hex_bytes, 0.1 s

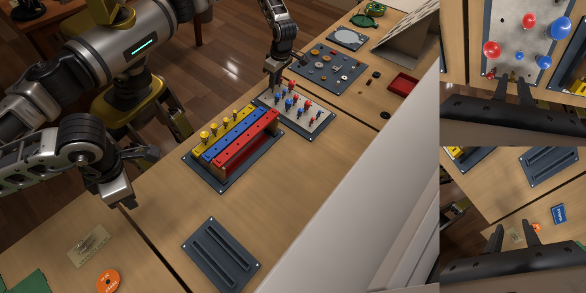R -209 504 215, 0 100 0, 47 0 -88, 40. L 192 657 727, 0 100 0, -70 0 -71, 21. Base. Camera 1527, -2 83 56, 100 2 0

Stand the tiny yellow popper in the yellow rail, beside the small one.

800800800800800800A3D7FF7FF808800800800CFA800800800
